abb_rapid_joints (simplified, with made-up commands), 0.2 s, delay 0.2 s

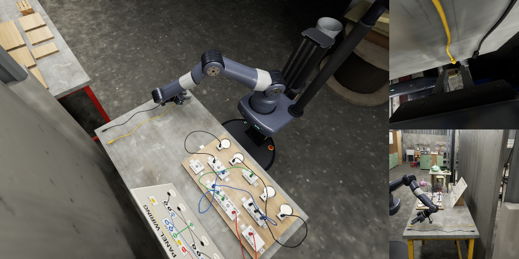R joints 33 71 52 -28 104 -28, 382 -326 41, -82 -1 -58, 1 -100 0, 31. Torso joints 530. Base. Camera 841 326 1008, -32 -39 -87, -80 60 3
MoveAbsJ [32.8,71.1,52.4,-27.6,104.3,-28.4], v10, fine, tool0;
g_MoveTo 31.0;
Set_torso [529.9];
Set_base [0.0,0.0,0.0];

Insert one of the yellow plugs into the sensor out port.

MoveAbsJ [33.3,73.4,52.6,-27.9,102.4,-26.8], v60, fine, tool0;
g_MoveTo 23.4;
Set_base [0.0,-0.2,0.0];
